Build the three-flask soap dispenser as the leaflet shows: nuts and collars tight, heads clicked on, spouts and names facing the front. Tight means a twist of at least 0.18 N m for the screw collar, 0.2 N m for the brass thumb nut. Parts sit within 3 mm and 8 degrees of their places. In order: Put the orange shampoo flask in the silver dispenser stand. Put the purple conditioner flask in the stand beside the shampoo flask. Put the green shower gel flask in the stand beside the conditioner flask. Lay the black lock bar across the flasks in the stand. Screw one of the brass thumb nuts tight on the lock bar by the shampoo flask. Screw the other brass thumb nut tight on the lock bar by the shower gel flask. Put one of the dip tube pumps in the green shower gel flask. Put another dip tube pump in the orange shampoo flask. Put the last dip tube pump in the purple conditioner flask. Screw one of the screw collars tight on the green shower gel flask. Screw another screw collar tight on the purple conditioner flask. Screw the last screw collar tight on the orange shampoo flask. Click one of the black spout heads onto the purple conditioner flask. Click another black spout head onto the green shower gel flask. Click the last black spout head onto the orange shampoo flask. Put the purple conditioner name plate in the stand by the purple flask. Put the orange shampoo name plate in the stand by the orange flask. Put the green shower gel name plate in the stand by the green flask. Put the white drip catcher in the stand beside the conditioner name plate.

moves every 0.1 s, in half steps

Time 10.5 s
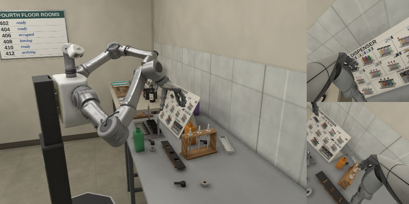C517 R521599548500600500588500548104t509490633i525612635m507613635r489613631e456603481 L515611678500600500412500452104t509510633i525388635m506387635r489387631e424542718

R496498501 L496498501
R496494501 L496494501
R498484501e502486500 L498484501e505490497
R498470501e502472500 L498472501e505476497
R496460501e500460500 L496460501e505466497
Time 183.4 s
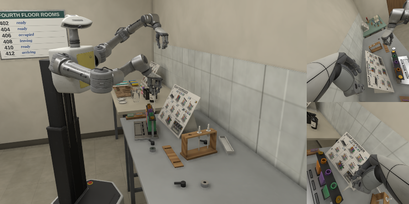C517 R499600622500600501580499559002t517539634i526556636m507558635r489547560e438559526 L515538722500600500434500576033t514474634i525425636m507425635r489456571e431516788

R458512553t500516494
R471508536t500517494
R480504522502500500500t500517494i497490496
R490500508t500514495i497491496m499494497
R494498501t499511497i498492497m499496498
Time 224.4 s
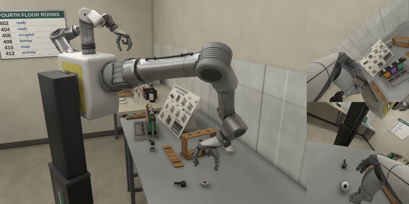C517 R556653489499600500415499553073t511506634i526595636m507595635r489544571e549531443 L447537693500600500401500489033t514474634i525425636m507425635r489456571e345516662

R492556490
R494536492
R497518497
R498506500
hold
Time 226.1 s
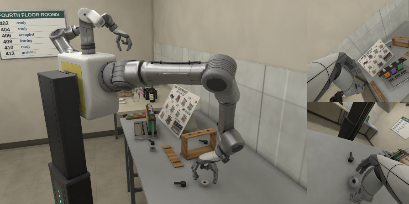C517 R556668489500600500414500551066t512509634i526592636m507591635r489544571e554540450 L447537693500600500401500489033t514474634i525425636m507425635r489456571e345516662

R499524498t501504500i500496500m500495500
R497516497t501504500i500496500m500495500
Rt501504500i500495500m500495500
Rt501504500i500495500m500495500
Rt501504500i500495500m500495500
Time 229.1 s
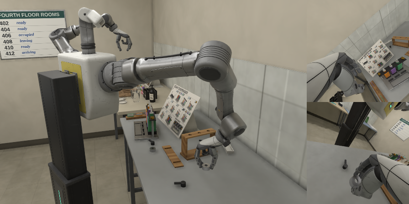C517 R556647489501600500414501552028t514525634i526570636m507569635r489546561e547529441 L447537693500600500401500489033t514474634i525425636m507425635r489456571e345516662

R509388521492500500500t502520495
R519406548481500495500t502520495
R535444583469500490500t502520495m500492497
R542480611462502487500t502520495e576500601
R535496626465504483500t502520495
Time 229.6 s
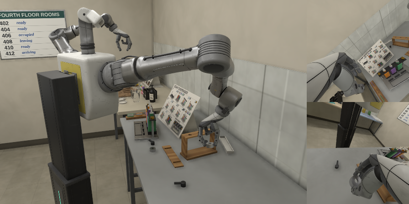C517 R564630507509597477416520550027t514525634i527569636m506568635r489546561e549523446 L447537693500600500401500489033t514474634i525425636m507425635r489456571e345516662

R524494629472506481500t501520495
R508494626481508479500t501520495
R500492624487510476500t502520495e543494618
R490492623493512478500t502520495
R483490626497514479500t502520495
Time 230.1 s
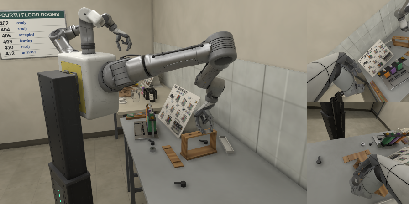C517 R566629537522589461425541552027t514525634i527569636m507568635r489546561e562522477 L447537692500600500401500489033t514474634i525425636m507425635r489456571e345515662

R474490623502516482500t502520495
R464488619508516485500t502520495e508490591
R461488618510516486500t502520495
R457486615512518484500t502520495
R449480613515518489500t502520495
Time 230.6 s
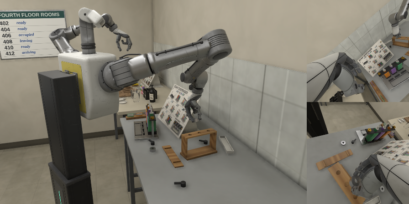C517 R557626569529587461441549564027t514525634i527569636m507568635r489546561e564521502 L447538693500600500401500489033t514474634i525425636m507425635r489456571e345516662

R441476607516520494500t502520495i497489497e491492576
R436476602519522497500t502520495e489492569
R434474599521522497500t502520495e489496563
R433472597521522499500t502520495
R431468596522522501500t502520495
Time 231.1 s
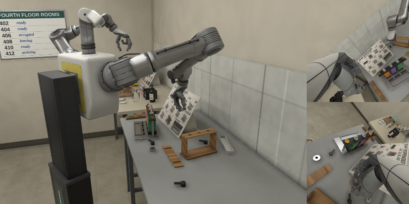C517 R539618600525592470459538583027t514525634i526569636m506568635r489546561e561518520 L447538693500600500401500489033t514474634i525425636m507425635r489456571e345516662

R426464591523522506500t501520495
R424460584523524508500t501520495
R421454577524524512500t501520495e490510541
R420450575525524516500t501520495e491510535
R418448572526526519500t501520495e491518537
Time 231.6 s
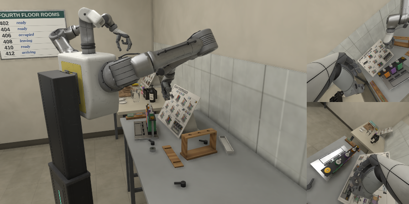C517 R517607623510598485477517596027t514525634i526569636m506568635r489546561e557520532 L447538693500600500401500489033t514474634i525425636m507425635r489456571e345515662

R419458571525526516500t501520495
R432494559521520514500t501520495
R446538544517516513500t501520495
R462566520t501520495
R472574495505504503500t501520495
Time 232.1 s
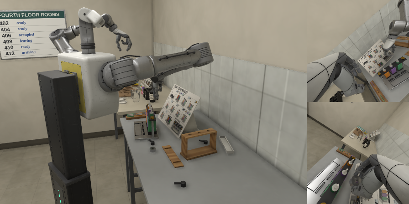C517 R503611635500600497490503599027t514525634i526569636m506568635r489546561e556535541 L447538693500600499401500489033t514474634i525425636m507425635r489456571e345516662

R470560480t501520495
R461538474t501520495
R462520478t501520495e498524510
R475512486t501520495
R488506491t501520495
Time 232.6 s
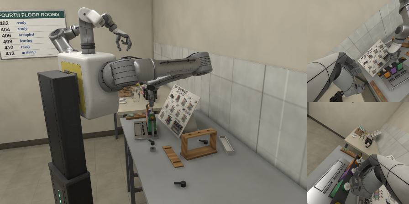C517 R494621631499600498490502600027t514525634i526569636m506568635r489546561e556546543 L447537693500600500401500489033t514474634i525425636m507425635r489456571e344515662

Rt501520495
Rt501520495
Rt501520495
Rt500520495
Rt500520495
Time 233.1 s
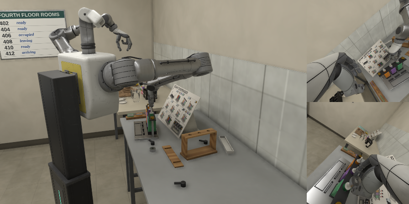C517 R494621631499600498490502600027t514525634i526569636m506568635r489546561e556546543 L447538693500600500401500489033t514474634i525425636m507425635r489456571e345515662

Rt500520495
R499498496t500520495
Rt500520495
Rt500520495
Rt500520495
Rt500520495
R501508496t500520495
R501524496501500502500t500520495
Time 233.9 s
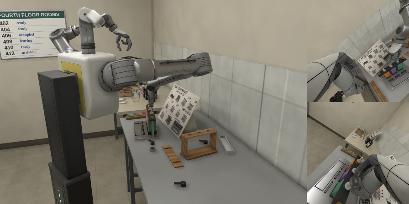C517 R494621631499600498490502600027t514525634i526569636m506568635r489546561e556547543 L447538693500600500401500489033t514474634i525425636m507425635r489456571e345515662

R501536496503498503500t500520495
R501538496503498503500t500520495
R499534496501500502500t500520495
R499526496501500502500t500520495
R499514496t500520495
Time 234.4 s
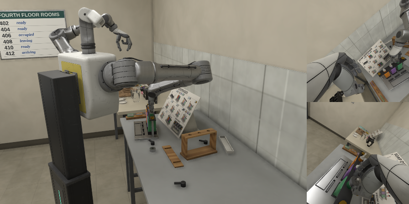C517 R494631630497600500490500599027t514525634i526569636m506568635r489546561e556556541 L447538693500600500401500489033t514474634i525425636m507425635r489456571e345515662

Rt500520495
Rt500520495
Rt500520495
Rt500520495
Rt499520495
R500498498500502502500t499520495m500493498
R500500498t499520495
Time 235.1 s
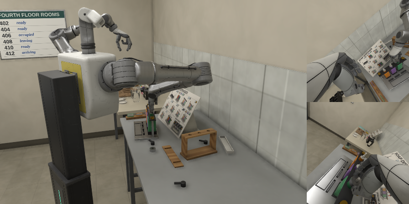C517 R494632630496600500490500600028t514525634i526570636m507569636r489546561e557557541 L447538693500600500401500489033t514474634i525425636m507425635r489456571e345515662

R499502498t499520495
R499504498t499520495m500492497
R499504498t499520495
R499504498t499520495
R499504498t499520495
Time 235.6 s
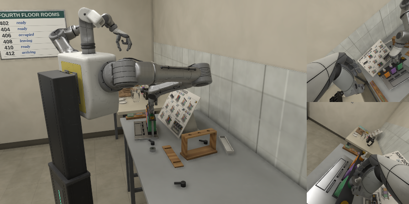C517 R494633631496600500490500600028t514525634i526570636m507569636r489546561e556558541 L447538693500600500401500489033t514474634i525425636m507425635r489456571e345515662

R499506496t499520495
R499508496t499520495
R499506498t499520495
Rt499520495
Rt499520495i499489497
Rt499520495
Rt499520495
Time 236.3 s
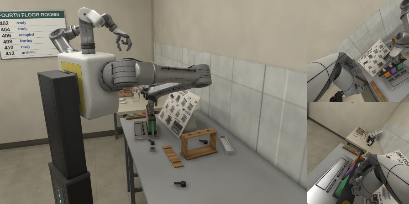C517 R494635631496600500490500600027t514525634i526569636m507568635r489546561e556560541 L447538693500600500401500489033t514474634i525425636m507425635r489456571e345515662

R499500496500500498500t499510498i499495499m500496499
R499500498502500492500t500501500i499500500m499500500
R495500497502500492500t500499500i499501500m500501500
R489502493
R485502486t500500499i500501500m500501500e496500507
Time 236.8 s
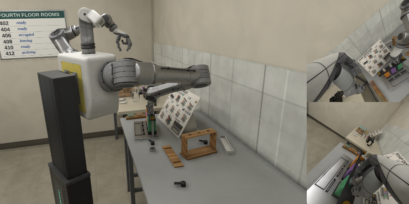C517 R493635630500600501490499600031t514523634i526571636m507570636r489546561e555561542 L447538693500600500401500489033t514474634i525425636m507425635r489456571e345515662

R482500481t500499500i500501500m500501500
R495498478t499496500i500505500m500504500
R518500476t499497500i500508499m501505498r500498505
R541500485t500499500i500506499r500497507
R553500503498500500500t500502500i499502499r500497507
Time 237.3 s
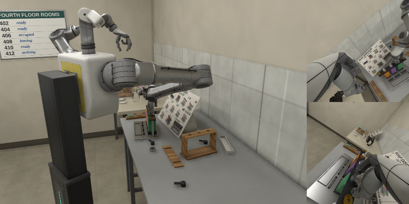C517 R495635627499600501490499600045t514521634i527582636m507580635r489544565e557560539 L446538693500600499401500489033t514474634i525425636m507425635r489456571e344516662

R545500517t500503500r500500506
R522500526i499495499m500499500
R492498525i500498500
R465496518m500499501r500500501
R450496502
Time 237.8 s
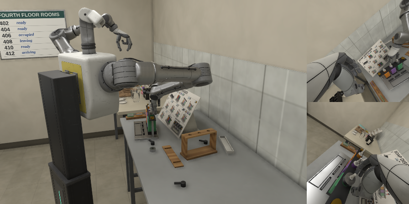C517 R499635633499600500490500600039t514523634i526578635m507578635r489544571e556558542 L447538693500600499401500489033t514474634i525425636m507425635r489456571e345516662

R448498487e486512521
R459498475t501505500e494510509
R481498470t501507500e501506496
R509500471
R535500476t500501500
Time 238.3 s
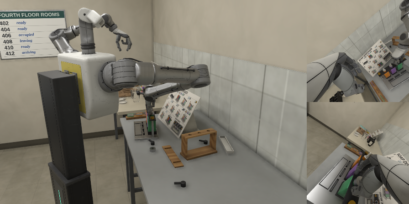C517 R491635628500600500490500600037t514525634i526578635m507579636r489544571e555560542 L447538693500600499401500489033t514474634i525425636m507425635r489456571e345516662

R548500487t500499500
R553498503m500496499
R541498516m500497499
R518498525i499494500
R492498525i500499500
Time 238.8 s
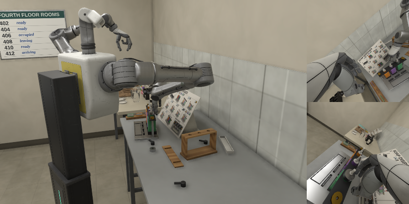C517 R501635630500600500490500600038t514524634i526578635m507577635r489544571e557558539 L447537693500600500401500489033t514474634i525425636m507425635r489456571e345516662

R467498519
R452498504e482508533
R447498489
R459498475
R479498468t501507499
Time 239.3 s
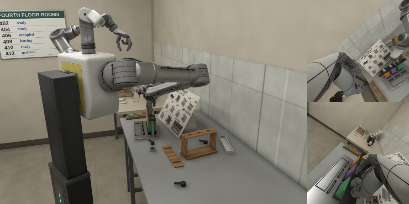C517 R491635631500600500490500600040t514521635i526577636m507577635r489544571e554560544 L447538693500600500401500489033t514474634i525425636m507425635r489456571e345516662

R508498469t501505499m500501500
R535498476t500501500
R550500490
R552500505m499495499
R541500516e502484500
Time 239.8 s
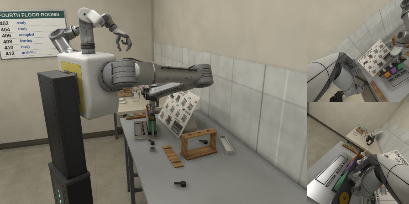C517 R497635628500600500490500599041t514524634i527582636m507579635r489544571e558559538 L447538693500600499401500489033t514474634i525425636m507425635r489456571e345516662

R519498523i499495499m500499500e494486517
R490498524i500499500e486496530
R465498518e484506531
R452496504e482512531
R451496490e487516519
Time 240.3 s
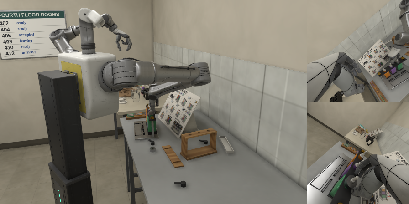C517 R496635633500600500490500600042t513519635i526577636m507577635r489544571e555558544 L447538693500600499401500489033t514474634i525425636m507425635r489456571e345516662

R459498475e494516507
R479498468t501507499e501510494
R506500468t501505499e512500478
R533500475t500501500
R550500490
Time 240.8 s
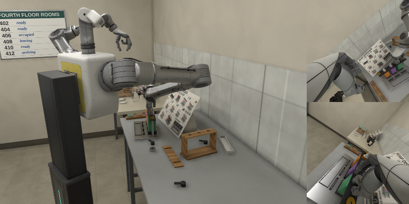C517 R492635627500600500490500600038t514525634i526577636m507580636r489544571e556560540 L446537693500600499401500489033t514474634i525425636m507425635r489456571e345516662

R554500505
R543500517i498495499
R519498523i498495499
R490496524i500499500
R465498518
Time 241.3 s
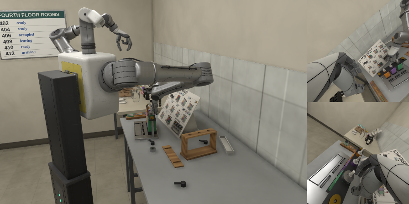C517 R500635632499600500490500600037t514524634i525577635m507578635r489544571e557558541 L447537693500600500401500489033t514474634i525425636m507425635r489456571e345516662

R452498504e482510533
R450498488e486512521
R466498481e494510509
R500498484t501507499
R517498488t501506499
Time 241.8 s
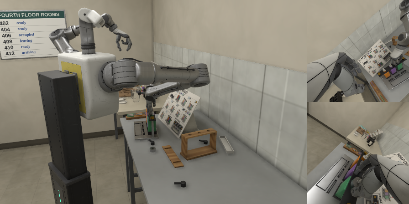C517 R492635631500600500490500600039t514522635i526577636m507578635r489544571e555560544 L447538693500600500401500489033t514474634i525425636m507425635r489456571e345516662

R514498493t501504499
hold
Rt500501500
hold
R492500492
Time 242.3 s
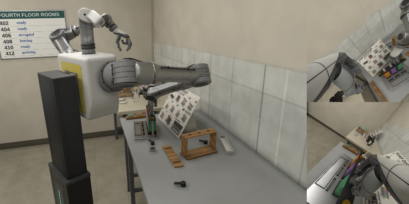C517 R494635630500600500490500600036t514525634i526577636m507578635r489544571e556559542 L447538693500600500401500489033t514474634i525425636m507425635r489456571e345516662

R480504483t500499500
R489504479
R519502480
R544500488
R553500503
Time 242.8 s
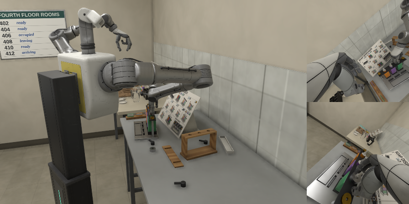C517 R497636627500600500490500599040t514524634i527583636m507579635r489544571e557560539 L446538693500600499401500489033t514474634i525425636m507425635r489456571e345516662

R544500515m499497499e501480502
R520498526500500498500i498495499
R491496527m500500501
R465496518i499500500m500501500
R452498504i500501500
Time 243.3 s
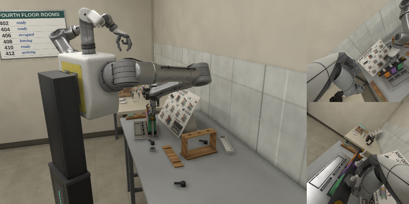C517 R497636633501600500490500600038t514523634i525577635m507578635r489544571e556558543 L447538693500600499401500489033t514474634i525425636m507425635r489456571e345516662

R450498488i501501500
R459498475
R479500470t501507499
R505500470t501505499
R533498475t500501500e517484471
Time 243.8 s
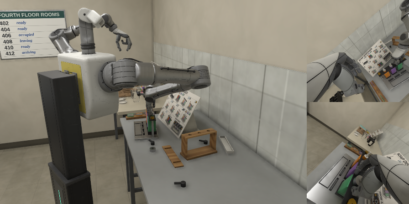C517 R492636628501600500490500599038t514525633i526578635m507580635r489544571e555562542 L447538693500600499401500489033t514474634i525425636m507425635r489456571e345516662

R550498488
R555498503m500496500
R543500517i498494499m500497500
R518498525m500499500
R490498524i500499500
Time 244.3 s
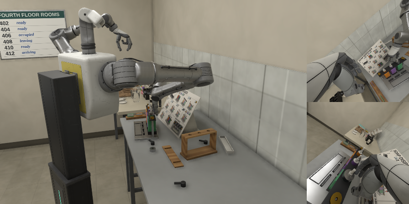C517 R501636631500600500490500600037t514524634i525577635m507577635r489544571e557558539 L447537693500600500401500489033t514474634i525425636m507425635r489456571e345516662

R465498518
R452498504
R449498489
R459498475e494510509
R479498468t501507499
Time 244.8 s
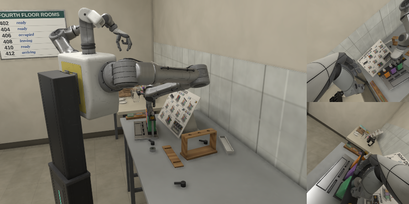C517 R491636630501600500490500599039t514522634i526577635m507577635r489544571e554561545 L447538693500600500401500489033t514474634i525425636m507425635r489456571e345516662

R507498471
R533500475t500501500
R550500488
R553500503
R541498516
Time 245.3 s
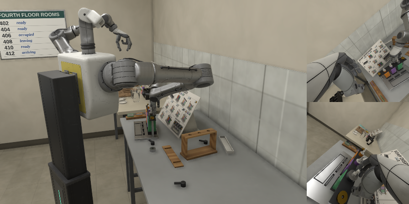C517 R499636628500600500490500599039t514524634i527582636m507578635r489544571e558559538 L447538693500600499401500489033t514474634i525425636m507425635r489456571e345516662

R518498525i498494499
R491498527i499499500
R467498519e484502531
R452498503e485506527
R450498488e486512521
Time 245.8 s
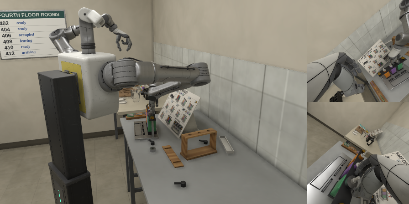C517 R496636633501600500490500600041t514521634i525577635m507578635r489544571e555559544 L447538693500600499401500489033t514474634i525425636m507425635r489456571e345515662

R464498481
R496496483
R515498487t501506499
hold
Rt500501500
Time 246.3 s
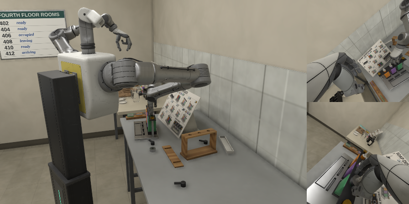C517 R494636630500600500490500599037t514525634i525577635m507578635r489544571e555560543 L447538693500600500401500489033t514474634i525425636m507425635r489456571e345516662

R502498499
hold
Rt500499500i500497500m500497500
R500500500500500502500i500496500m500495500
R501500502t500499500i501495500
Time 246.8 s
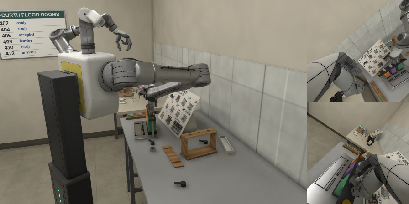C517 R494636631500600500490500600035t514523634i525574635m506574635r489544571e555560543 L447538693500600500401500489033t514474634i525425636m507425635r489456571e345516662

R500500500i501495500m500495500
Ri500495500m500495500
Ri500495500m500495500
R500498498500508500500i500495500m500495500
R501498496500522500500i500501500m500495500
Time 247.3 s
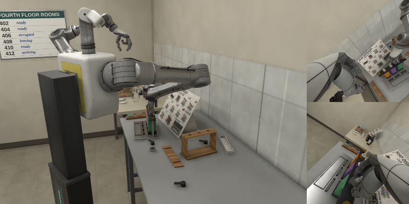C517 R494636631499600500494500600031t514521634i526568636m506568635r489544571e555560543 L447538693500600500401500489033t514474634i525425636m507425635r489456571e345516662

R501498496500532500500i500501500m500495500
R501498496500534498500t501517497i498492498m500495497r500500499
R499500498500534498500t503531491i497483494m500489494r500500497
R499500498500536498500t505543484i497478492m499484491e485520519
R499498498500536500500t504541485r500500497
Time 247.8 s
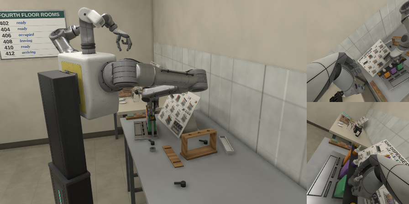C517 R495636631500600500526500597025t514525634i527568635m506564634r489544568e553566545 L447537693500600500401500489033t514474634i525425636m507425635r489456571e345516662

R497498497500536500500t504541484i496478491m499484492r500500497
R496498499500536500500t504541484m500486493r500500497
R494498501500536498500t504541484i494478491r500500497e479514528
R494498501500536498500t504541485r500501497
R494498501500536500500t504541484i496478492r500501497
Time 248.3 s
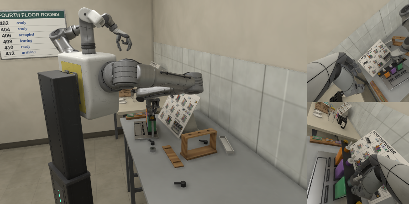C517 R496636630500600500555500584024t514525634i525568635m507563634r489544564e548571550 L447537693500600500401500489033t514474634i525425636m507425635r489456571e345516662

R494498501500536500500t504541484r500501497
R494498501500536500500t504541484r500501498
R496498501500530500500t504541484r500501498
Rt504541484r500501499
Rt504541484r500501499
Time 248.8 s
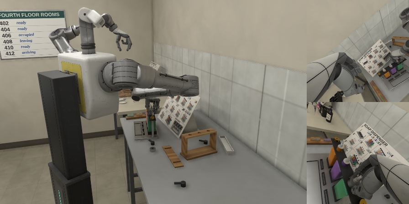C517 R496636630500600500571500570024t514524634i527567636m508563634r489546560e544575554 L447537693500600500401500489033t514474634i525425636m507425635r489456571e345516662

R495498503t504541484m498487494
Rt505541484
R500498498500500500500t505541484
Rt505541484
Rt504541484i495478491m500489495
R498498500t504541484
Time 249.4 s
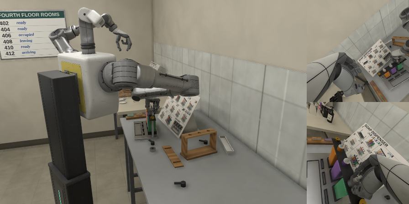C517 R496636630500600500570500572023t514525634i527568636m506561634r489546560e545575553 L447538693500600499401500489033t514474634i525425636m507425635r489456571e345516662

R500498498500500500500t504541484
Rt504541484
Rt504541484
R499498498t504541484i496477491m500490495
R500498498500500500500t504540484
